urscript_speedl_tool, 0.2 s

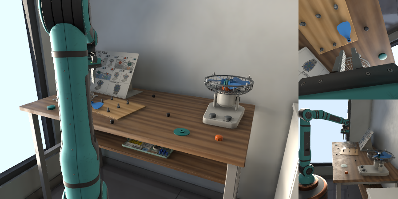R -311 286 1163, -3 100 4, -71 1 -70, 18. Base. Camera 441, 0 32 95, 100 0 0

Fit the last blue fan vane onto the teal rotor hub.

speedl(in_tool([0.010, 0.001, 0.168, -0.07, -0.01, -0.34]), a=5)
rq_move(213)
set_base([0.000, 0.000, 0.00])
